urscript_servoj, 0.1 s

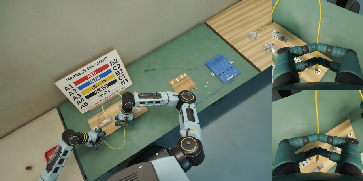R joints 58 38 -63 112 90 -86 2, 376 -32 103, -21 43 -88, 46 84 30, 0, tips 19 -5 110, 19 6 110, -19 6 109, -19 -5 109. L joints 59 57 -65 119 99 -82 -7, 366 117 102, -21 -43 -88, -47 83 -29, 0, tips 19 5 109, 19 -5 109, -19 -5 109, -19 5 109. Torso joints 638. Base. Camera 126 -102 1056, 39 -10 -92, -51 -86 -12
servoj([1.0059, 0.6645, -1.0954, 1.9591, 1.5739, -1.4969, 0.0393]) # right
rq_move(255) # right
set_thumb([0.019, -0.005, 0.110]) # right
set_index([0.019, 0.006, 0.110]) # right
set_middle([-0.019, 0.006, 0.109]) # right
set_ring([-0.019, -0.005, 0.109]) # right
servoj([1.0307, 0.9915, -1.1273, 2.0756, 1.7300, -1.4290, -0.1148]) # left
rq_move(255) # left
set_thumb([0.019, 0.005, 0.109]) # left
set_index([0.019, -0.005, 0.109]) # left
set_middle([-0.019, -0.005, 0.109]) # left
set_ring([-0.019, 0.005, 0.109]) # left
set_torso([0.638])
set_base([0.000, 0.000, 0.0000])

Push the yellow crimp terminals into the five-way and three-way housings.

servoj([0.9495, 0.7153, -0.9948, 1.8980, 1.7377, -1.4494, 0.0212]) # right
set_thumb([0.019, 0.006, 0.101]) # right
set_index([0.019, -0.010, 0.096]) # right
set_middle([-0.019, -0.010, 0.096]) # right
set_ring([-0.019, 0.010, 0.096]) # right
servoj([0.9984, 1.0017, -1.0675, 2.0040, 1.9018, -1.3873, -0.1012]) # left
rq_move(254) # left
set_thumb([0.019, -0.005, 0.100]) # left
set_index([0.019, 0.010, 0.095]) # left
set_middle([-0.019, 0.009, 0.096]) # left
set_ring([-0.019, -0.010, 0.096]) # left
